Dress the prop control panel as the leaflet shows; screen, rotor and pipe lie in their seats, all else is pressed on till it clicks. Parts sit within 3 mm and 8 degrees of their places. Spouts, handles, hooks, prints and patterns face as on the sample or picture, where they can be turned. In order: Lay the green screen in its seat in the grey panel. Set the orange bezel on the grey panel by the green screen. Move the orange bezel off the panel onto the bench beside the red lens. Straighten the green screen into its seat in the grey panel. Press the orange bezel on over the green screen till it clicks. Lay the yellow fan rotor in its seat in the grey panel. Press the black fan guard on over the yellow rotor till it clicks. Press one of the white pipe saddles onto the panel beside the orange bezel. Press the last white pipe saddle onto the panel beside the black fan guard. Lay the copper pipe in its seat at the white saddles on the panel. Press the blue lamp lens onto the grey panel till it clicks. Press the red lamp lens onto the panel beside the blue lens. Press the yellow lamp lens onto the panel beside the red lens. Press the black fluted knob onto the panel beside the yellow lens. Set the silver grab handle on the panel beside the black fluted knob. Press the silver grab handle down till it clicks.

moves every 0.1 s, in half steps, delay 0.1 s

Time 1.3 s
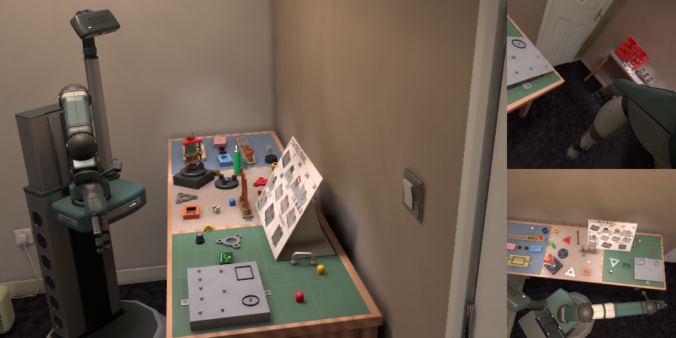C521 R396664568500600500531500405096t515488623i521606624m504606625e356600678

hold
R500496500
R500488500e500488500
R500474500e500472500
R500462500e500458500
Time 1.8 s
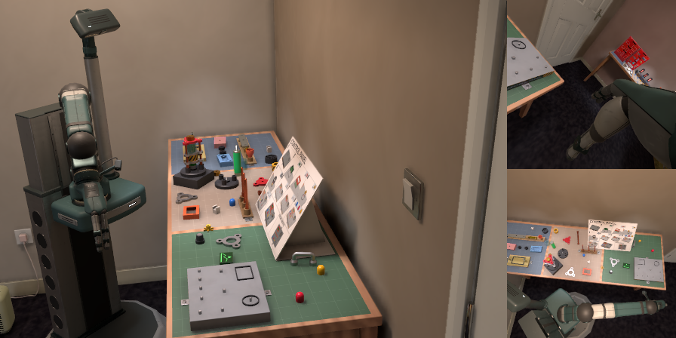C521 R396662568500600500531500405096t515488623i521606624m504606625e356599678

R500452500e500454500
R500444500e500454502
R500446500e500456502
R500452500e500456500
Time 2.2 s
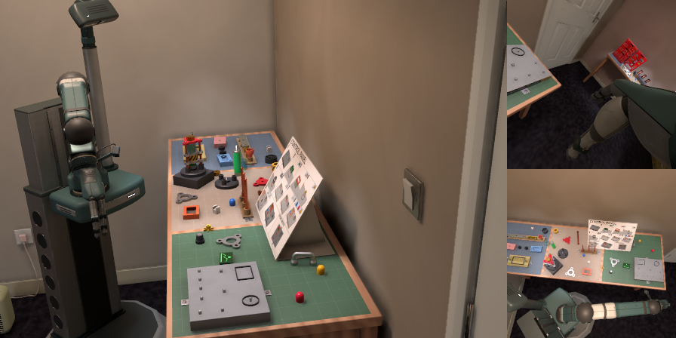C521 R396651568500600500531500405096t515488623i521606624m504606625e356590678

R500458500e500456500
R500458500e500456500
R500456500e500456500
R500454500e500456500
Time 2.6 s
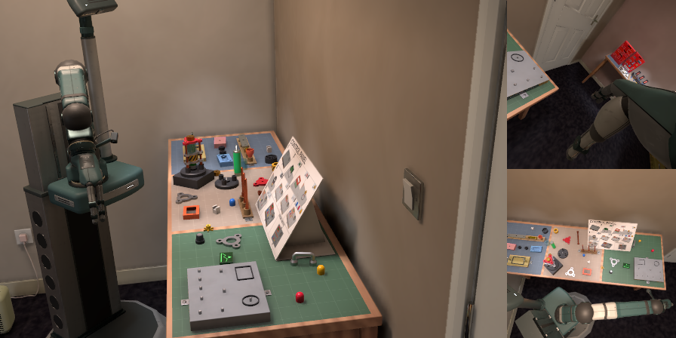C521 R396642568500600500531500405096t515488623i521606624m504606625e356581678

R500456500e500456500
R500458500e500456500
R500458500e500456500
R500456500e500456500
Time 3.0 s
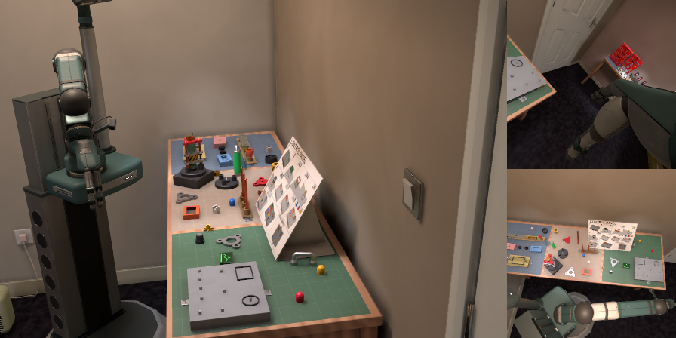C521 R396633568500600500531500405096t515488623i521606624m504606625e356572678

R500458500e500456500
R500458500e500456500
R500464500e500456498
R500476500e500464498
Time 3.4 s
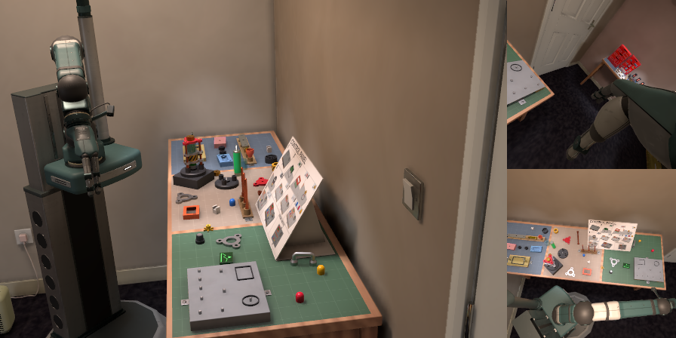C521 R396624568500600500531500405096t515488623i521606624m504606625e356563678

R500488500
hold
hold
Rm500499500
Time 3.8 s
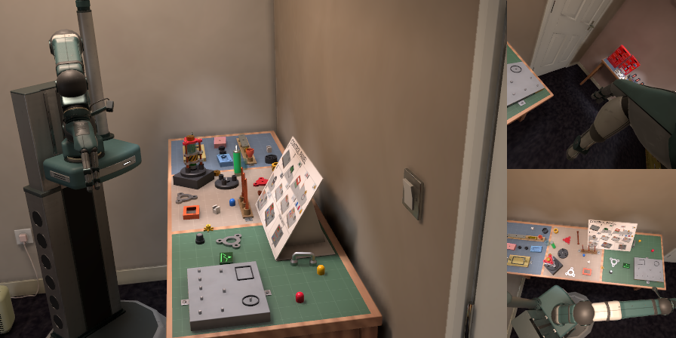C521 R396622568500600500531500405096t515488623i521606624m504606625e356559677

Ri498500500m500488501
Ri496500500m500457488
Ri495500500m501442464
R500500500m502455454
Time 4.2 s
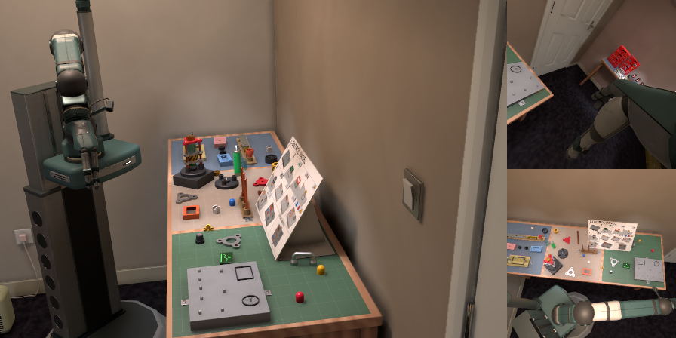C521 R396622568500600500531500405088t515488623i518605624m504577621e356559678

Ri498500500m502479464
Rm501495484
Rm500498493
Rm500499495
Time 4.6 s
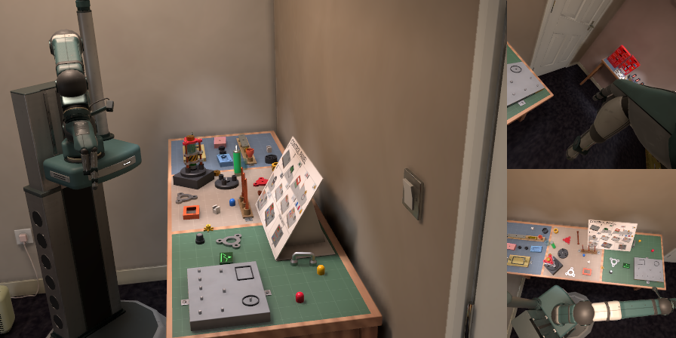C521 R396622568500600500531500405072t515488623i516605624m506544578e356559678

R510506502500496502500t500510501i499489501
R529520509497488503500t500512501
R551536517494480507500t500514501i500487501
R570550526492472508500t500512500i500488500
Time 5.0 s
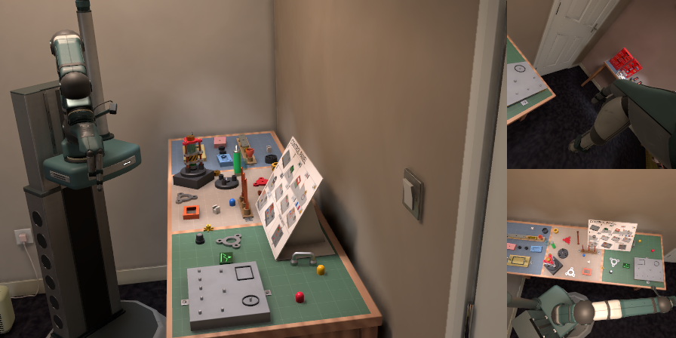C521 R400625569499600499536499407056t515498624i515595625m506543574e357559677

R583560533489466510500t500513500i500488500
R588564536489464512500t500508500i500492500
R589564541489464512500t500503500i500497500
R588564542489464510500t500507500i500493500
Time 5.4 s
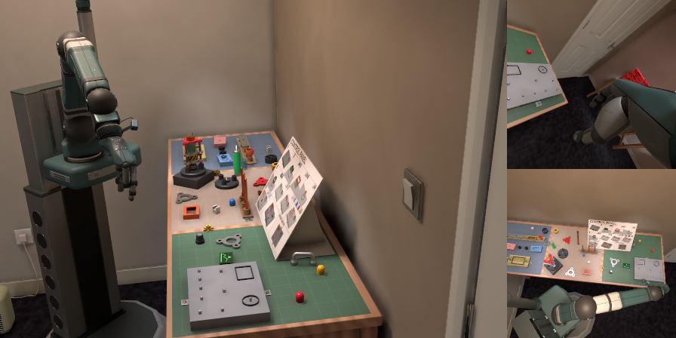C521 R416637575492599491557497418038t515510624i515582625m506543574e362560677

R587564546487464509500t501517498i502482498m500500497
R585564550487464509500t500502500i500497500m500501500
R584566552487464509500t500496500i500506500m500500501
R582564553487464509500
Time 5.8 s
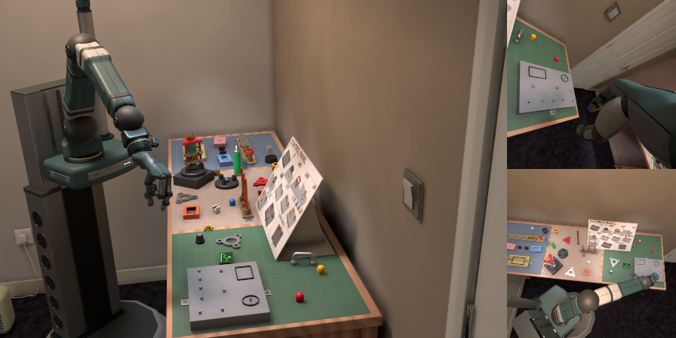C521 R432650584489597479577495436024t516519624i516573625m506544573e368562677

R581566557487464509500m500500501
R580564561485464509500
R577566564485464509500
R574566566486464507500
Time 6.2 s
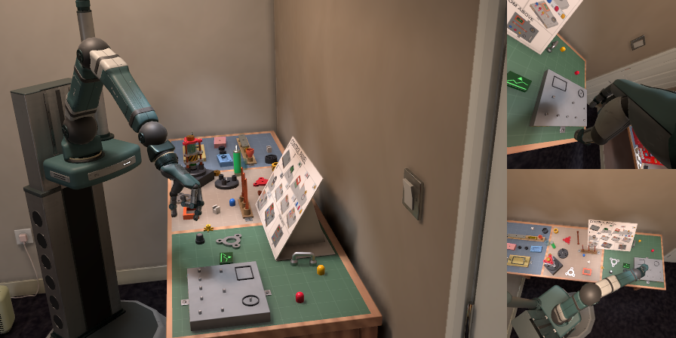C521 R448664595489594467591496458035t515512624i515581625m506544574e376565677

R574566568486466507500
R573568570484466506500
R569568571484466506500
R563570571484466506500
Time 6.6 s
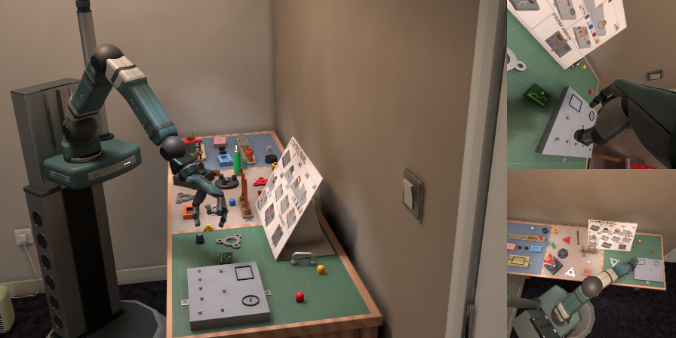C521 R463678608494589454598498482035t515512624i515581625m506544574e386571677

R551568560486472505500
R532564537493484502500
R515548516498494501500
R504524507
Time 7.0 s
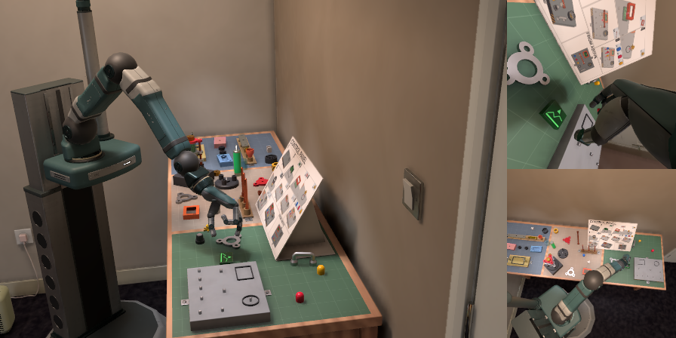C521 R471691617499585447600500498035t515512624i515581625m506544574e395578677

hold
R501498502
hold
hold
hold
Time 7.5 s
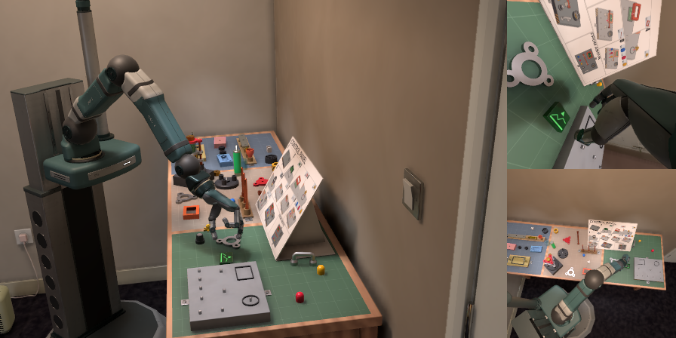C521 R472693618499585447600500499035t515512624i515581625m506544574e397579677

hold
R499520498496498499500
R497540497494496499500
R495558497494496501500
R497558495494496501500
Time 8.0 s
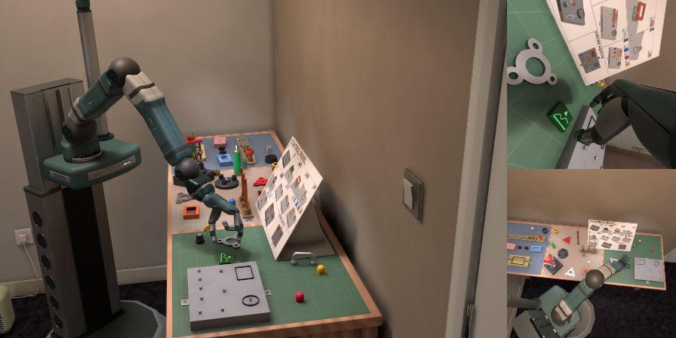C521 R472696618500584445600500500035t515512624i515581625m506544574e398582675

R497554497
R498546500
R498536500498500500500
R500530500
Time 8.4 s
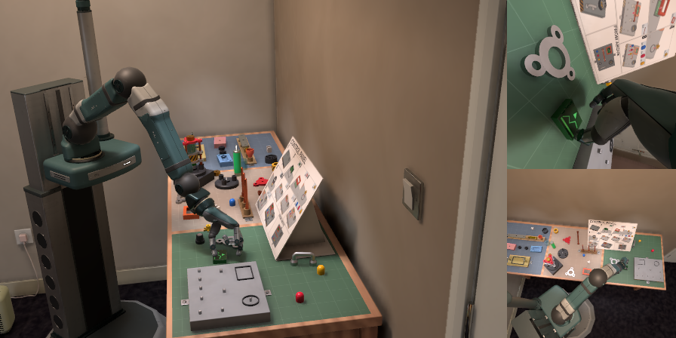C521 R471707617501582443600500502035t515512624i515581625m506544574e402589672

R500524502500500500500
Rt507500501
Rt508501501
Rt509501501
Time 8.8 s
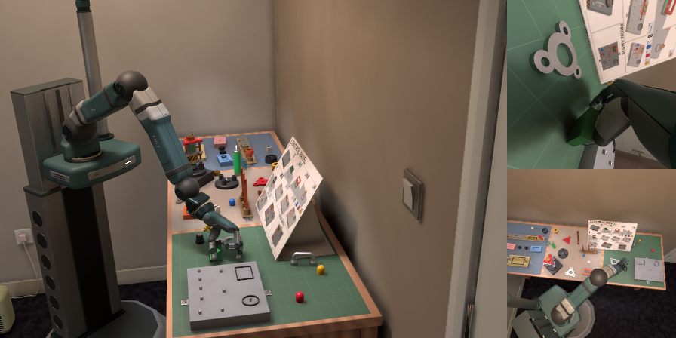C521 R471710617501582442600500502035t510512624i515581625m506544574e403591671

R501510504t510500501
R503496505t511500501
R503478505t512500501
R503452503
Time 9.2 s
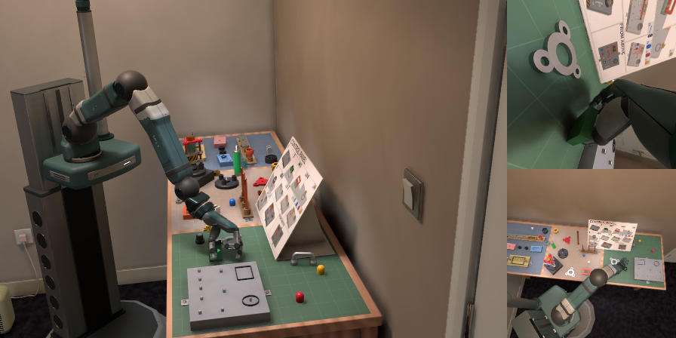C521 R471709616500582443600501502035t512513624i515581625m506544574e403590672

R501434502t502500500
R500438502t495500500
R500454500t494500500
R500476498t495500500
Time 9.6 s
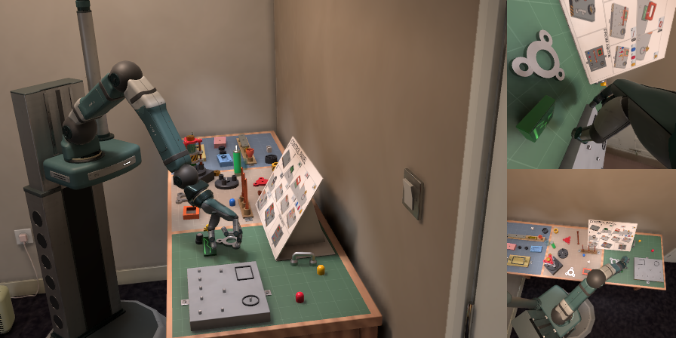C521 R471698617501582442600500502035t520512625i515581625m506544574e399583675

hold
hold
hold
hold
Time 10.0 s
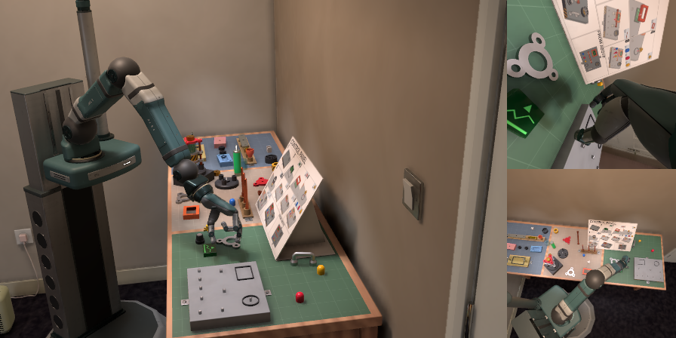C521 R471695617501582442600500502035t515512625i515581625m506544574e397581676

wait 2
R483494520
R463488540500498500500
R443482562500496500500
R435488571
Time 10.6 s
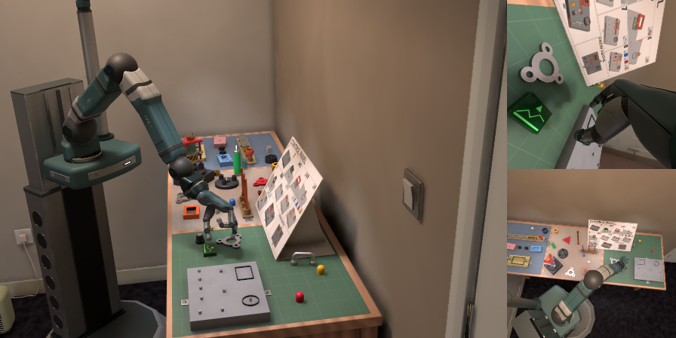C521 R466694622502582442600500503035t515512625i515581625m506544574e395578677

R450510553
R470532530500498500500
R489532510
hold
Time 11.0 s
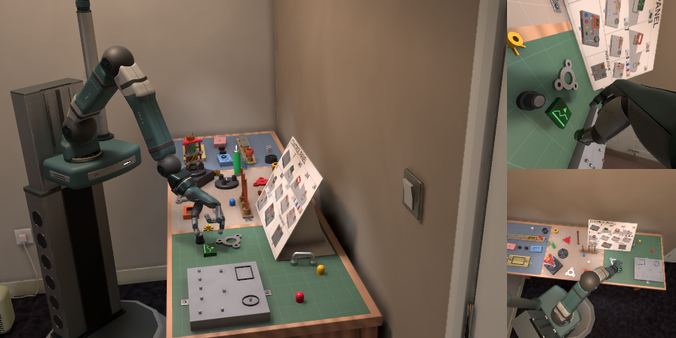C521 R457697632503582442600500505035t515512625i515581625m506544574e392573681

hold
hold
hold
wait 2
R500522500
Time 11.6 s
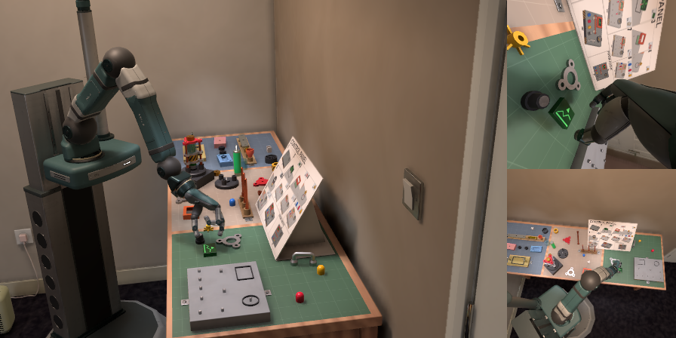C521 R457697632503582442600500505035t515512625i515581625m506544574e393574681

R502546500
R502556499
R500552500
R500542500
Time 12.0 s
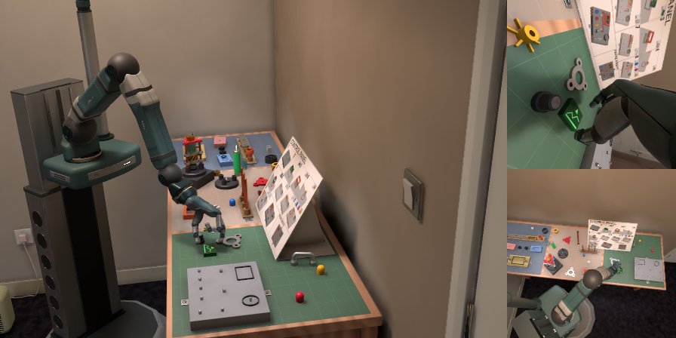C521 R457704631503582443600500505035t515512625i515581625m506544574e397579678

R500534500
R500520500
hold
hold
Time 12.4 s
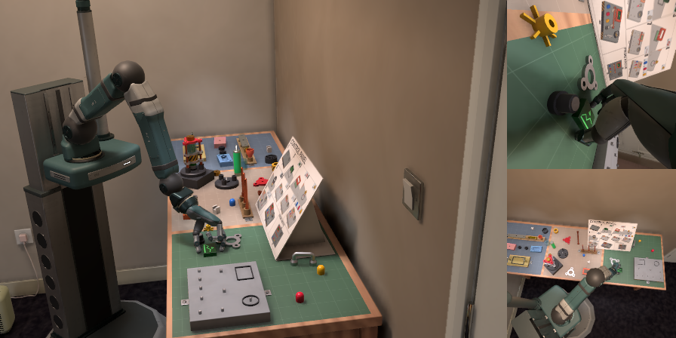C521 R457711631503582442600500505035t514512625i515581625m506544574e400584676

R500502500
R500500502t502504500i500495501
R500498502i500495500
Rt501504500
R500500500t501504500i500495500
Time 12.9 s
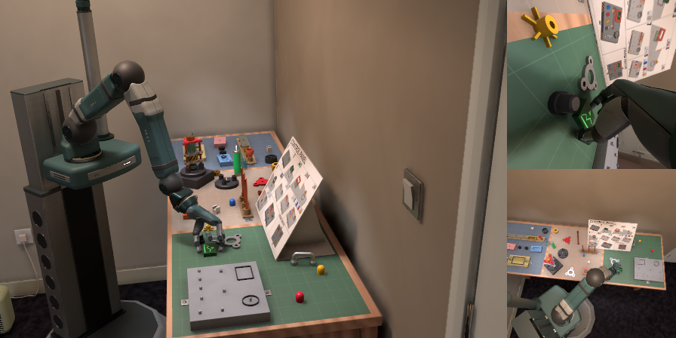C521 R457711632503582442600500505030t515515625i515578625m506544574e400584676

Rt500504500i500495500
Rt500504500
Rt501504500i500495500
Rt501505500i500495500
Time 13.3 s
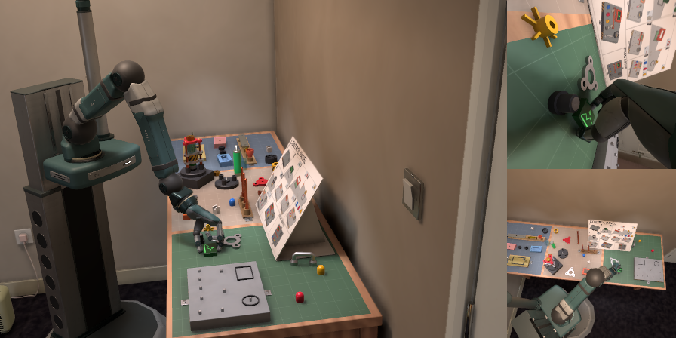C521 R457711632503582442600500505025t514519625i515573625m506544574e400584676

Rt501505500i500495500
Rt501504499i501497499
Rt501508498i501492498m500500497
Rt501511497i501489497
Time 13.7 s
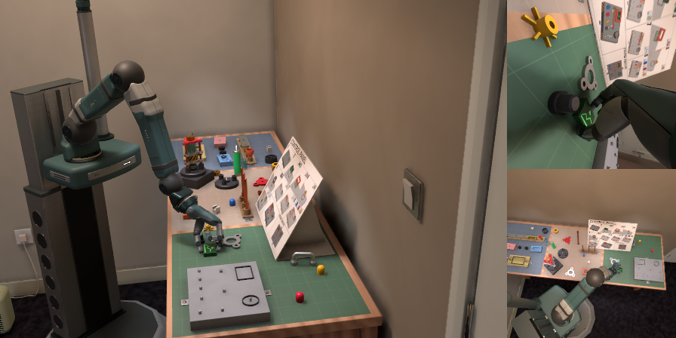C521 R457711632503582442600500505023t515520625i515572625m506544574e400583676

Rt501507499i501493499m500500497
Rt500505499i500495499m500500497
Rm500500497
Rm500500497
Rm500500497
R500496500i501494499m500500497
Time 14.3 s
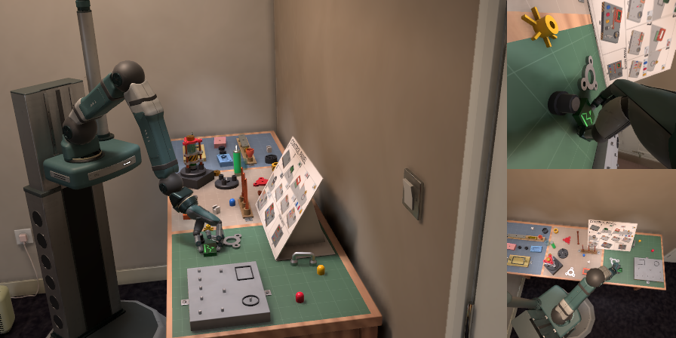C521 R457711632503582442600500505022t515520624i515571625m506544569e400584676

R500476500t501506499m500500497
R502450500m500501498
R506424510500498500500m500501498
R514410520500496500500
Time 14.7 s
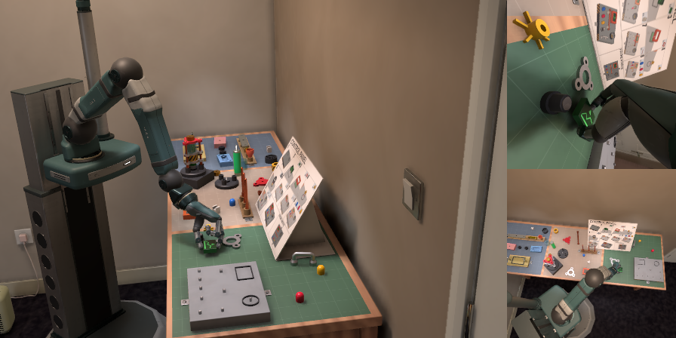C521 R457706632503582442600500505022t515520624i515571625m506544565e398580677

R529416542500490500500
R540430563500486500500
R546446579502482500500
R547454586502480500500t500507499i501493499
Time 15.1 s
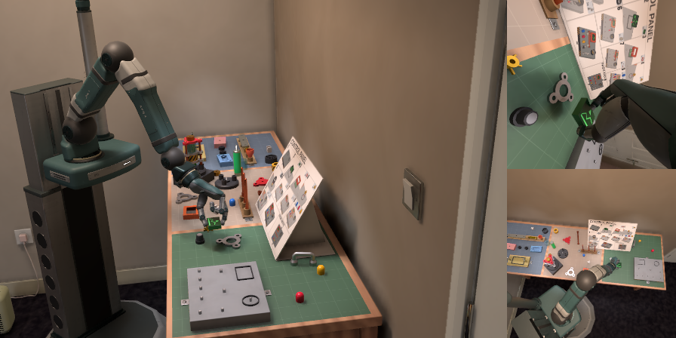C521 R463689640507582443599500512023t515520624i515571625m506545564e391569687

R546458590500480500500m500500499
R543458593500480500500t500509499i501491498
R539458594500480500500t500507499i501493499
R536456595500480498500t500509499i501491498
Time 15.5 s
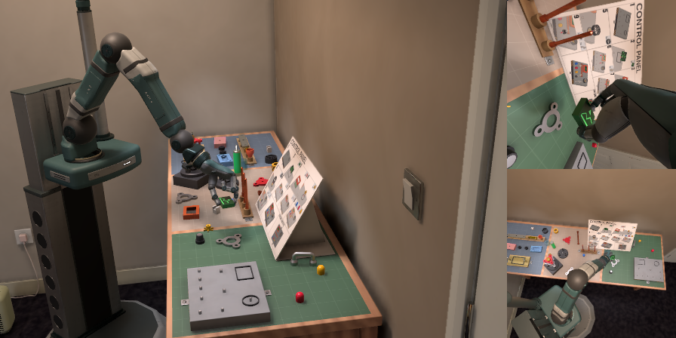C521 R472680657515582445597500525022t515521624i515571625m506545563e388564696

R532456596500480498500t500507499i501493499
R529458598502480500500t500509499i501491499
R525458599502480500500t500510498i501490498
R522458594502482500500t500512498i501488497
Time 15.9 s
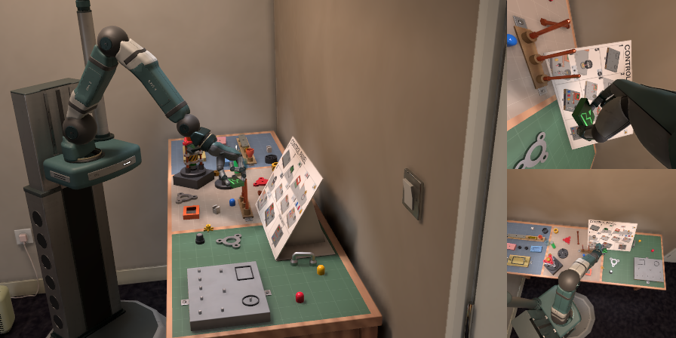C521 R478671677523582447592499539022t515521624i516571625m506545563e385560704

R515466580500484498500t500513497i501486496
R510476560500488498500t501515497i502485496
R504488534t501510498i501490498
Rt501506499i501495499
